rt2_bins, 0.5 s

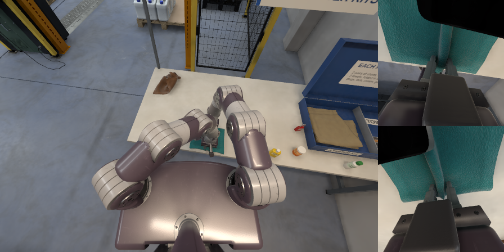R 470 -139 819, 0 0 -100, 16 99 0, 28. L 342 -123 820, 1 -1 -100, -16 -99 1, 27. Base. Head 0 62. Camera 6 -1 1751, 47 0 -88, 0 -100 0

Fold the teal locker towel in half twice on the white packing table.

0 130 128 131 129 128 128 199 129 127 129 128 127 128 198 128 128 128 128 128
